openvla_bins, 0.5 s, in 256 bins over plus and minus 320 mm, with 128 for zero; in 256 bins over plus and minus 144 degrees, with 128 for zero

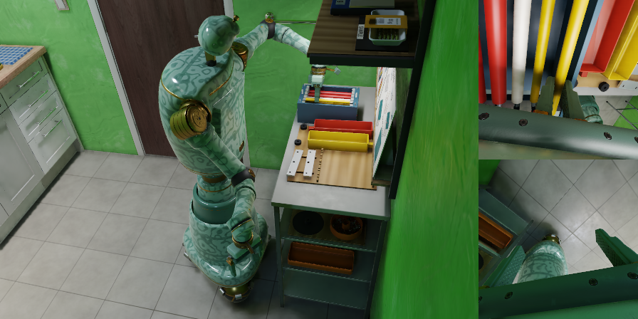R 26 365 1506, 10 75 65, -76 48 -44, 110. L 367 -285 2004, 2 90 43, -29 42 -86, 14. Base. Camera 1255, -10 -75 -65

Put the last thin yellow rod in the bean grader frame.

128 128 128 128 128 128 255 129 136 135 128 128 128 20 128 128 128
